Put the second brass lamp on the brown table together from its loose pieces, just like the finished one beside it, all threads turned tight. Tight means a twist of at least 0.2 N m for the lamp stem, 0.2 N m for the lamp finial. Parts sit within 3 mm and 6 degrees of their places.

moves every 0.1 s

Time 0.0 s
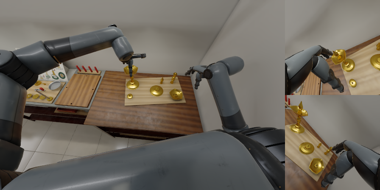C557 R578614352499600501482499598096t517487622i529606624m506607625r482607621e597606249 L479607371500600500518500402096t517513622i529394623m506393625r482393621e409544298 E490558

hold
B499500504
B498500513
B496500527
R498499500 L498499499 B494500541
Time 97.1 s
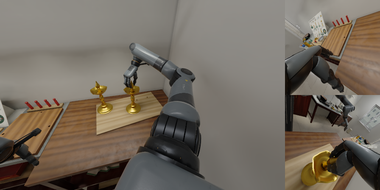C537 R480590399500600500431500428022t517528623i525566624m506567624r487540565e545553349 L375614292500600500590500457096t517513622i529394623m506393625r482393621e395551193 E435538

R501499499500503500500t502522493r500500497
R500499499500516500500i499487496m500488496r500500497
R500499499500531500500r500500497
R500499499501543500500t503520494i499489497m500490497r500500497
R500499499501550500500t503519494r500500497e540518476
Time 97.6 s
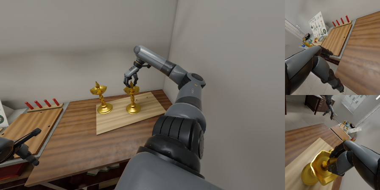C537 R480590399500600500404501471022t516528623i525566624m506566624r487540560e556556344 L375614292500600500590500457096t517513622i529394623m506393625r482393621e394551193 E435538

R500499500500554500500t503517495i499490497m500491497
R500499500500554501500t502516496i499491498r500501498
R500499500501554501500t502515496m500492497
R500499499501553500500t501514496r500501499e516504486
R500499500500554500500t501513497i499492498m500493498r500501499
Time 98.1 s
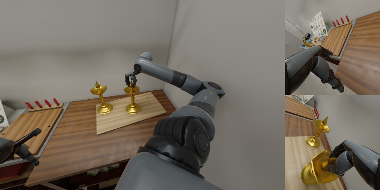C537 R480590398500600500424500565022t517528623i525566625m506567624r487541557e571560333 L375614292500600500590500457096t517513622i529394623m506393625r482393621e395551193 E435538

R500499500500554500500t501511497r500501499
R500499500501554500500i499493498m500494498r500501499
R500500500501555500500t501510497r500501499
R500500500500554500500t501509498
R500499500500553500500t501507499i500495499m500496499e466466522
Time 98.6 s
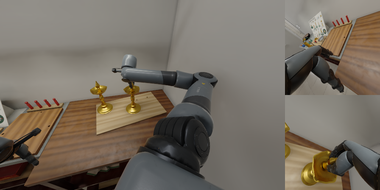C537 R479590399499600500514500599023t517527623i525566625m506566625r486543556e564553339 L375614292500600500590500457096t517513622i529394623m506393625r482393621e395551193 E435538

R501499500500547499500t500503500i500498500m500499500
R501499500500536499500t500501500i500501500m500501500
R501499500500507500500t500499500i500502500m500502500
R501499499500477500500i500502500m500502500
R502500499500458500500t500498500i500503500m500502500e531531485
